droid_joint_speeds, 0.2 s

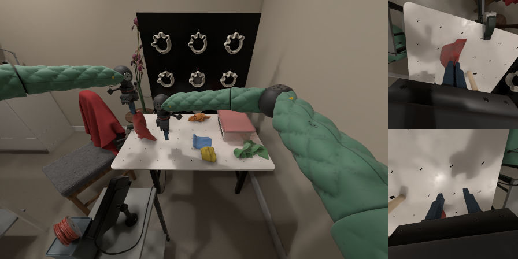R joints 92 7 -102 82 -87 79 154, 792 191 112, 0 0 -100, -99 -17 0, 45. L joints 109 51 -114 90 -79 80 128, 858 385 228, 0 0 -100, 100 4 0, 3. Torso joints 643. Base. Head 2 36. Camera 153 9 636, 80 3 -60, 4 -100 0

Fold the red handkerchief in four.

[0.00, 0.00, 0.00, -0.01, 0.00, 0.00, 0.00, 0.60, 0.16, -0.02, 0.11, 0.06, 0.11, 0.25, 0.05, 0.97, 0.001, 0.000, 0.000, 0.00, 0.00, 0.00]
